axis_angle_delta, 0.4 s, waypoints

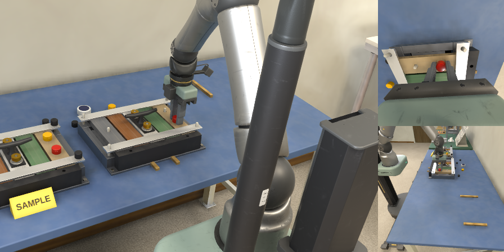R 529 -113 848, 0 0 -100, -100 -1 0, 24. Base. Camera -492 622 1592, 68 -52 -52, -55 -83 11

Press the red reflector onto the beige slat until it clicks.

position: 0.0 0.0 0.0; rotation: 0.92 0.38 0.01 0.5; gripper: 3.9
base: 0.0 0.0 0.0
